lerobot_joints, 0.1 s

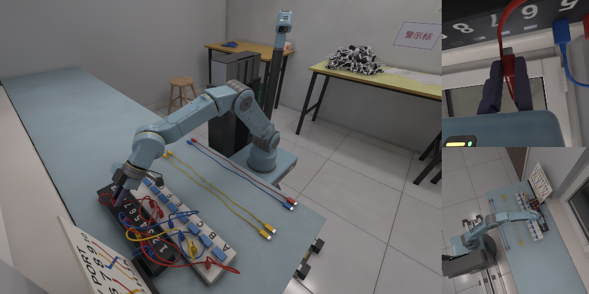R joints 87 36 -11 70 8 37 -25, 20 -720 80, 0 -68 -73, 100 0 0, 15. Torso joints 176. Base. Camera 478 -782 555, -55 58 -60, 72 70 2
{"j1.pos": 87.5, "j2.pos": 36.1, "j3.pos": -11.4, "j4.pos": 70.4, "j5.pos": 8.3, "j6.pos": 37.3, "j7.pos": -25.4, "grip.pos": 21, "t1.pos": 176.0, "forward.pos": 0.0, "left.pos": 0.0, "turn_left.pos": 0.0}

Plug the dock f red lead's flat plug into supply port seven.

{"j1.pos": 87.4, "j2.pos": 35.9, "j3.pos": -11.3, "j4.pos": 71.2, "j5.pos": 8.7, "j6.pos": 36.1, "j7.pos": -25.1, "grip.pos": 0, "t1.pos": 176.0, "forward.pos": -0.1, "left.pos": 0.0, "turn_left.pos": 0.0}
